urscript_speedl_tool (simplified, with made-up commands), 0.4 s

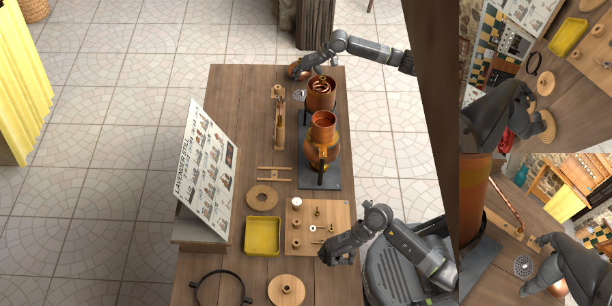R 244 1531 1732, -3 100 0, -100 -3 8, 96, tips 15 -11 123, 24 104 125, 6 104 125, -10 41 66, -21 39 59. L 243 1489 838, -3 94 -34, 100 0 -9, 14, tips 17 -27 106, 18 -68 108, 6 -44 74, -10 -40 66, -22 -39 60. Base. Camera 1636, -4 75 66, 100 5 0

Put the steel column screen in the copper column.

right: speedl(in_tool([-0.046, 0.034, 0.099, -0.01, 0.00, 0.02]), a=5)
right: rq_move(0)
right: set_thumb([0.000, 0.000, 0.000])
right: set_index([0.000, 0.000, 0.000])
right: set_middle([0.000, 0.000, 0.000])
right: set_ring([0.000, 0.000, 0.000])
right: set_little([0.000, 0.000, 0.000])
left: speedl(in_tool([0.000, -0.001, 0.000, 0.00, 0.00, 0.00]), a=5)
left: rq_move(218)
left: set_thumb([0.000, 0.000, 0.000])
left: set_index([0.000, 0.000, 0.000])
left: set_middle([0.000, 0.000, 0.000])
left: set_ring([0.000, 0.000, 0.000])
left: set_little([0.000, 0.000, 0.000])
set_base([0.000, 0.000, 0.000])
